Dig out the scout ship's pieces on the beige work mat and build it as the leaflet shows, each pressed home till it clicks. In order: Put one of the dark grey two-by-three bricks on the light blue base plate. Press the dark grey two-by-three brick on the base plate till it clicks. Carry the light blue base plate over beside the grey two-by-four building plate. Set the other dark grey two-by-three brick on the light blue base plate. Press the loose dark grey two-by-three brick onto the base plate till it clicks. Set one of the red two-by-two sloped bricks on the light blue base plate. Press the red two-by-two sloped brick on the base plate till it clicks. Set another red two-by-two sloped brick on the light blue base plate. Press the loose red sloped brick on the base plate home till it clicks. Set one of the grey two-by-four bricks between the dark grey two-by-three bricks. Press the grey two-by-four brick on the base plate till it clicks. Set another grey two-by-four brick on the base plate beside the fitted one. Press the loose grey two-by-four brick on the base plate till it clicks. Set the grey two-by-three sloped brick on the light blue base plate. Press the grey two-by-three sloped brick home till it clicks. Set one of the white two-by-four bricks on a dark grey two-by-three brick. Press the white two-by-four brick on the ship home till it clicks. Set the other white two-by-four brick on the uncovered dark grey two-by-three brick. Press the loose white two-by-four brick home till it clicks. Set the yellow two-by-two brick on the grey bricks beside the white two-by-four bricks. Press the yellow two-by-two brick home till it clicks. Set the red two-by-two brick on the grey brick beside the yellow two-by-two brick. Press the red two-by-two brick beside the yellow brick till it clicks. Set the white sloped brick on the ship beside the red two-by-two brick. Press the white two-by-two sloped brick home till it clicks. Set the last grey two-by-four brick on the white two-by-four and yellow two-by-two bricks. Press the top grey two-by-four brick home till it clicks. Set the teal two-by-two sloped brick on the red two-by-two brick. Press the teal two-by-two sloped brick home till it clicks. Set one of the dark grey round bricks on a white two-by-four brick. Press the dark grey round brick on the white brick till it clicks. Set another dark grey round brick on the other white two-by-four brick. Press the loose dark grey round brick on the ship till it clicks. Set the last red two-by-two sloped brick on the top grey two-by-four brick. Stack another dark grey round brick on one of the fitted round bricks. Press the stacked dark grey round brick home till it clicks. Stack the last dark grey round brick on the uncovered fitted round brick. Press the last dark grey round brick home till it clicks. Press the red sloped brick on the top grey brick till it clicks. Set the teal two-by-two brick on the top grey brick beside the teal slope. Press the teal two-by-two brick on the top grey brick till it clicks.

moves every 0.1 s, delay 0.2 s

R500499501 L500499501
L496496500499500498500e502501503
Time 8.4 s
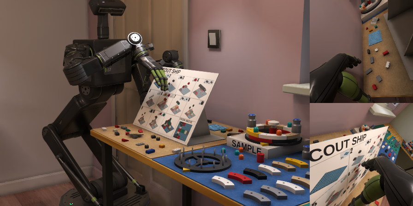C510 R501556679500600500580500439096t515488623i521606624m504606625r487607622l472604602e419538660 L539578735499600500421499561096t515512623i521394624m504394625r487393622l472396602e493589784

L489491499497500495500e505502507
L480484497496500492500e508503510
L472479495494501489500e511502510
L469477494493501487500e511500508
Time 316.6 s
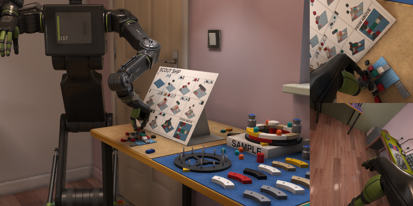C510 R368515619500600500503500400096t515488623i521606624m504606625r487607622l472604602e302497672 L484592630484596524415499447004t516466624i515440626m507456565r490458558l479459552e495518672

Lt500492498i501508498
Lt500491498i501510497m500500499
Lt501489497i502511496r500499499l500500499
Lt501492497i502509497
Lt500497499i500503499r500500499l500499500
L500499501t500501500i500499500m500500501r500501501l500500501
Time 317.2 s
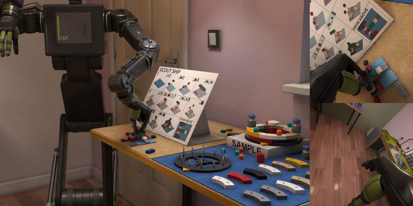C510 R368515619500600500503500400096t515488623i521606624m504606625r487607622l472604602e302497672 L485592630485596524415499447003t516466624i516440626m507456564r490457557l478459552e494518672

L500498501t500503500i499496500
Lt500504500i499496500
L500497501t500504500
L500495501t500504500
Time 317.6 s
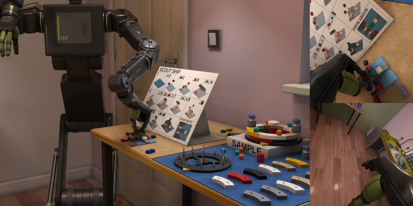C510 R368515619500600500503500400096t515488623i521606624m504606625r487607622l472604602e302497672 L485592630485596524415499447007t516468624i515437626m507456565r490458558l478459552e495518672

L500491502t500501500i500498500m500500501r500500501l501500501
L500488502i500499500m500502503r500500502l500500502
L500491501i500500499m500502504l501502505
L500496501m500502504r500503504
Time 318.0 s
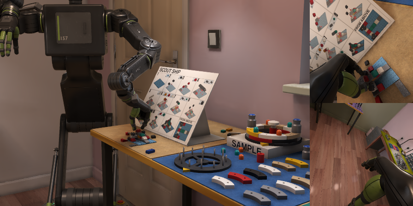C510 R368515619500600500503500400096t515488623i521606624m504606625r487607622l472604602e302497672 L484590630485596524415499447011t515471624i515435626m507456566r490458558l479459553e495518672

Li500501500m499500502r500502504l500501504
Lm499500502l500500502
L500499500500501500500t500502500i500499500m500500502r500500502l500500502
L501498494499504499500m500500502r500500502
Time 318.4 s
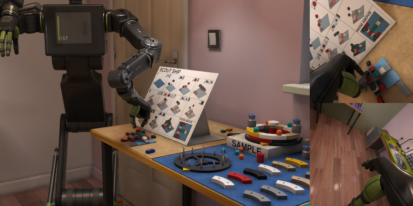C510 R368515619500600500503500400096t515488623i521606624m504606625r487607622l472604602e302497672 L484588630485596524415499447009t515471624i515435626m506458570r490460563l478461558e496517672

L503496486498508498500m500500502
L506496477498513498500m500499502r500500502
L508497470497516498500
L512495468497518498500
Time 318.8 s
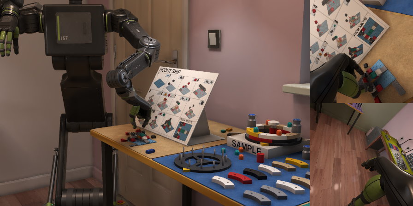C510 R368515619500600500503500400096t515488623i521606624m504606625r487607622l472604602e302497672 L486588624489597524409500458012t515472624i515434625m506458572r490460565l479461559e493515670

L516492468497518498500m500499501
L520489469497518499500
L522487470497519499500
L526484471497519498500
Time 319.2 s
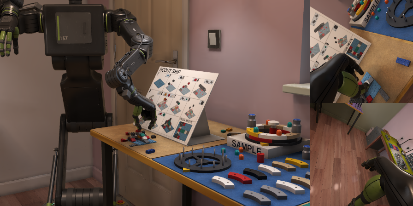C510 R368515619500600500503500400096t515488623i521606624m504606625r487607622l472604602e302497672 L493585609497598522401501483012t515472624i515434625m507457574r490460566l479461559e487512666

L529482472497519498500e501485495
L532480474497518498500e505485497
L534478476498518498500
L536476479498519498500
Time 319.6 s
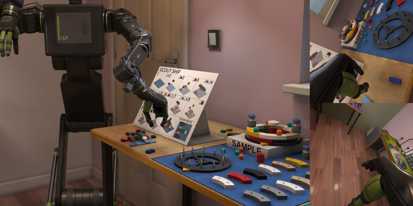C510 R368515619500600500503500400096t515488623i521606624m504606625r487607622l472604602e302497672 L506578596506598518401503512012t515472624i515434625m507457574r490460566l479461559e488506664

L538475481498519498500
L540475484498518497500
L540474486497518497500
L542474490497518498500
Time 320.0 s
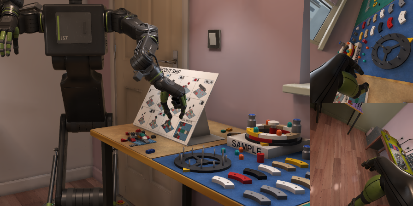C510 R368515619500600500503500400096t515488623i521606624m504606625r487607622l472604602e302497672 L523568587513598514408507539012t515472624i515434625m507457574r490460566l479461559e495501666

L543474493497518498500
L543476497497518498500
L543477501497519498500
L543479506497519498500e528490519
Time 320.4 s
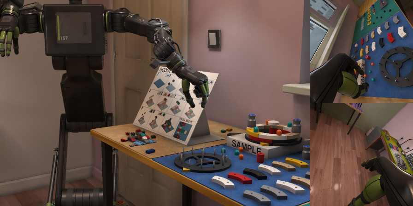C510 R368515619500600500503500400096t515488623i521606624m504606625r487607622l472604602e302497672 L542557583519598506422512562012t515472624i515434625m507457574r490460566l479461559e507496672

L543481510497518499500
L541485514497518499500
L540489519498519500500
L537493524498519501500
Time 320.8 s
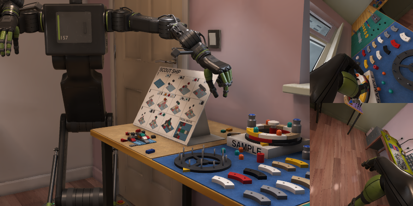C510 R368515619500600500503500400096t515488623i521606624m504606625r487607622l472604602e302497672 L561550586522598496442516580012t515472624i515434625m507457574r490460566l479461559e519493682

L535498529498519501500
L531504535499519501500
L528509539500519501500
L522516543501518502500
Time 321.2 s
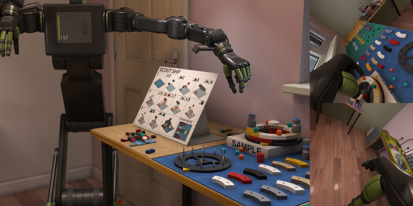C510 R368515619500600500503500400096t515488623i521606624m504606625r487607622l472604602e302497672 L577550598518598489466517593012t515472624i515434625m507457574r490460566l479461559e528495694

L517522545502518502500
L511526545503517501500
L505530543504515501500
L500534541506513500500
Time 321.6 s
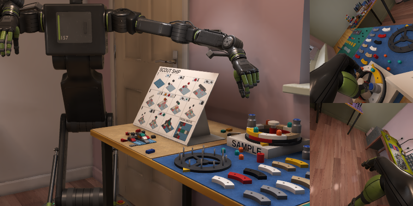C510 R368515619500600500503500400096t515488623i521606624m504606625r487607622l472604602e302497672 L585559617512598488491513599012t515472624i515434625m507457574r490460566l479461559e532500703

L496537539508511498500
L493539536509509496500
L490540532510507495500e504505515
L486539525512505492500
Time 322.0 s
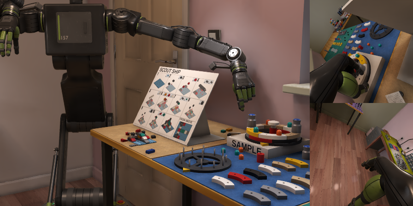C510 R368515619500600500503500400096t515488623i521606624m504606625r487607622l472604602e302497672 L585576634513599497507502600012t515472624i515434625m507457574r490460566l479461559e533505711

L485536517513502489500
L488526507511500490500
L492515500507499492500
L496505499
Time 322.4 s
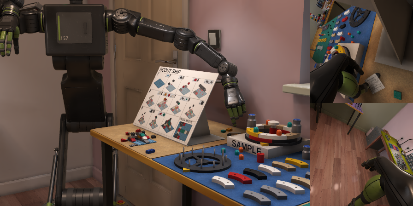C510 R368515619500600500503500400096t515488623i521606624m504606625r487607622l472604602e302497672 L580591642526596513511484598012t515472624i515434625m507457574r490460566l479461559e534506714

L498500500501500498500
hold
L498498501500500500500
hold
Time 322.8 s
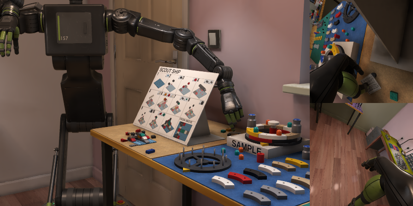C510 R368515619500600500503500400096t515488623i521606624m504606625r487607622l472604602e302497672 L580593642530594516509480598012t515472624i515434625m507457574r490460566l479461559e534506713

L499499501
L500504502
L500508503
L499508502
L500505501
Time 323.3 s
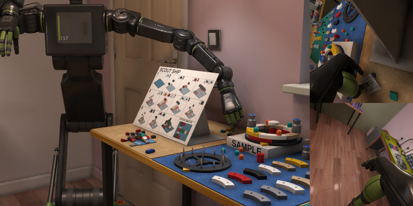C510 R368515619500600500503500400096t515488623i521606624m504606625r487607622l472604602e302497672 L580595642530594516509480598012t515472624i515434625m507457574r490460566l479461559e533507712

L500501504
L501499508
L502498510
L501499509
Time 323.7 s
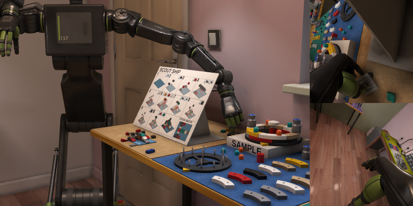C510 R368515619500600500503500400096t515488623i521606624m504606625r487607622l472604602e302497672 L580597643530594516509480598012t515472624i515434625m507457574r490460566l479461559e533508712

L501500507
L501503505
L500504504
L500504505
